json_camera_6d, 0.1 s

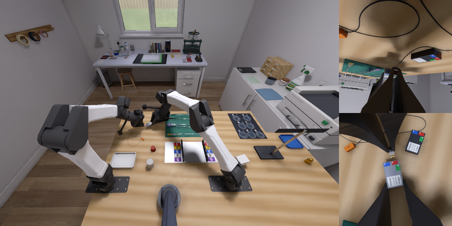R -122 66 780, -42 74 52, -38 -66 64, 24. L -184 83 764, 64 27 72, -41 -67 62, 7. Camera 1517, 0 -70 -72
{"right": {"position": [-0.122, 0.066, 0.780], "rotation": [-0.826, -0.072, -0.559, -0.379, -0.664, 0.645], "gripper": 0.024}, "left": {"position": [-0.184, 0.083, 0.764], "rotation": [-0.649, 0.693, 0.316, -0.411, -0.668, 0.621], "gripper": 0.007}}

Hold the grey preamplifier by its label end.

{"right": {"position": [-0.122, 0.066, 0.780], "rotation": [-0.823, -0.066, -0.565, -0.386, -0.664, 0.640], "gripper": 0.014}, "left": {"position": [-0.184, 0.082, 0.764], "rotation": [-0.645, 0.692, 0.323, -0.406, -0.669, 0.622], "gripper": 0.002}}
